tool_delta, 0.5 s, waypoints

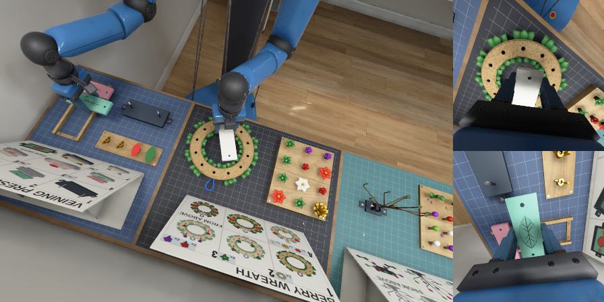R -409 662 401, -1 100 0, -31 -1 -95, 50. L 57 660 321, 0 100 0, 99 0 12, 50. Base. Camera 758, 8 94 33, 100 -9 0

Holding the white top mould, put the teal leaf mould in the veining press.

R632465510500501499490 L500500500500500500490 B500500500
